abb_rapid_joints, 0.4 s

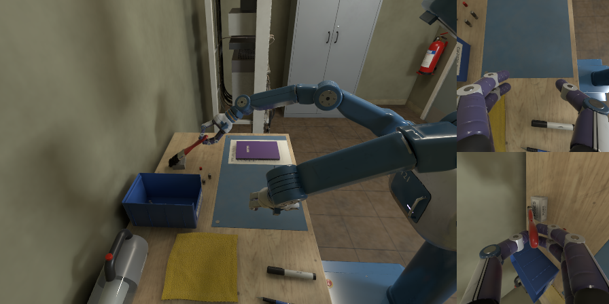R joints 121 14 47 37 -29 127, 865 -314 130, 78 21 -60, -59 -10 -80, 6, tips 0 -12 144, 12 12 146, -12 11 146. L joints 148 -4 83 -141 66 161, 598 77 147, 3 -53 -85, -100 5 -6, 74, tips 0 46 145, 12 -45 147, -12 -45 146. Torso joints 648. Camera 672 555 683, 8 -81 -58, -100 -7 -3
T_ROB_R: MoveAbsJ [121.0,14.2,46.6,36.9,-29.4,127.4], vmax, fine, tool0;
T_ROB_R: g_MoveTo 6.3;
T_ROB_R: Set_thumb [0.0,-12.2,144.2];
T_ROB_R: Set_index [11.5,12.0,145.7];
T_ROB_R: Set_middle [-11.5,10.5,145.7];
T_ROB_L: MoveAbsJ [147.8,-3.6,82.7,-141.5,66.4,161.4], vmax, fine, tool0;
T_ROB_L: g_MoveTo 74.1;
T_ROB_L: Set_thumb [0.0,46.2,145.0];
T_ROB_L: Set_index [11.5,-45.1,146.5];
T_ROB_L: Set_middle [-11.5,-44.7,146.2];
Set_torso [648.1];

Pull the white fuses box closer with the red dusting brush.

T_ROB_R: MoveAbsJ [122.7,17.6,46.6,33.6,-36.1,125.4], vmax, fine, tool0;
T_ROB_R: g_MoveTo 0.0;
T_ROB_R: Set_thumb [0.0,18.5,125.5];
T_ROB_R: Set_index [11.5,-14.7,131.6];
T_ROB_R: Set_middle [-11.5,-18.1,129.0];
T_ROB_L: g_MoveTo 74.0;
T_ROB_L: Set_thumb [0.0,45.9,145.0];
T_ROB_L: Set_index [11.5,-45.0,146.6];
T_ROB_L: Set_middle [-11.5,-45.1,146.2];
